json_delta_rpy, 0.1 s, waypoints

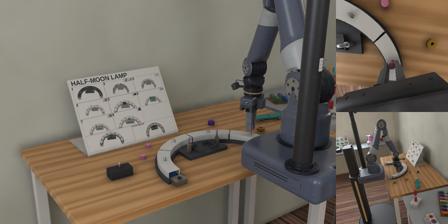R 329 -39 68, 1 1 -100, 39 -92 0, 18. Base. Camera -697 984 612, 80 -51 -32, -55 -84 -1

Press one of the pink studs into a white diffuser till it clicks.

{"arm": {"position": {"x": -1.4, "y": -2.4, "z": -6.1}, "rotation": {"roll": -0.3, "pitch": 0.5, "yaw": 0.0}, "grip": 0.08}, "base": {"forward": 0.2, "left": -0.2, "turn_left": 0.0}}
